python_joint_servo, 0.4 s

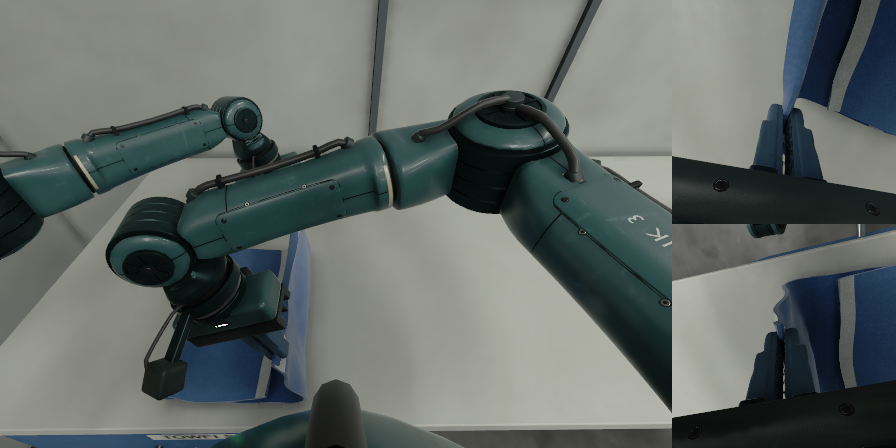R joints 97 -13 -99 92 102 -99 104, 289 78 959, -1 -35 -93, -1 93 -35, 4. L joints 85 28 -85 76 98 -77 46, 551 80 960, 1 -34 -94, 1 94 -34, 4. Torso joints 399. Base. Head 0 42. Camera 113 0 1334, 74 0 -67, 0 -100 0
right.servo_j([1.697, -0.231, -1.728, 1.614, 1.785, -1.731, 1.814])
right.gripper.move(0.004)
left.servo_j([1.481, 0.493, -1.482, 1.326, 1.709, -1.337, 0.796])
left.gripper.move(0.004)
torso.move(0.399)
base.move(0.000, 0.000, 0.000)
head.move(0.000, 0.731)

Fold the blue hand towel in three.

right.servo_j([1.697, -0.228, -1.730, 1.615, 1.785, -1.733, 1.812])
right.gripper.move(0.000)
left.servo_j([1.478, 0.492, -1.480, 1.327, 1.709, -1.334, 0.796])
left.gripper.move(0.000)
base.move(0.000, 0.001, 0.000)
head.move(0.000, 0.729)
